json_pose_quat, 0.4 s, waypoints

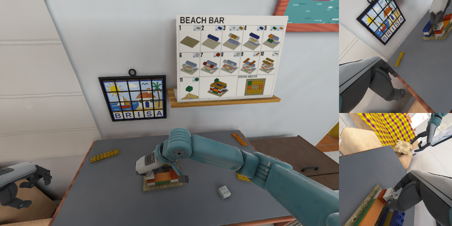R 448 -23 84, 26 -4 -96, 14 99 0, 16, tips 15 24 124, 15 65 125, 7 45 62. L 440 301 153, 0 0 -100, -91 42 0, 26, tips 15 -18 124, 15 -75 125, 7 -44 74. Base. Head -16 34. Camera 167 -24 547, 80 -23 -56, -28 -96 0
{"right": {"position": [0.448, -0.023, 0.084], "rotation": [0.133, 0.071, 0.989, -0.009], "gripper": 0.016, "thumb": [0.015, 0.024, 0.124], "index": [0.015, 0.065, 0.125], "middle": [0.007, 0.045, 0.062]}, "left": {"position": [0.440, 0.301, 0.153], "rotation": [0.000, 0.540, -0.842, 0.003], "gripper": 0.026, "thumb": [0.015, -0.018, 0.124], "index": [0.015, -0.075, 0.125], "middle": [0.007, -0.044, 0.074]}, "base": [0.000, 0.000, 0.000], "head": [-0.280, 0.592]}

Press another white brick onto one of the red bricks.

{"right": {"position": [0.447, -0.024, 0.082], "rotation": [0.132, 0.072, 0.989, -0.009], "gripper": 0.000, "thumb": [0.017, 0.045, 0.118], "index": [0.018, 0.045, 0.118], "middle": [0.007, 0.045, 0.063]}, "head": [-0.278, 0.592]}
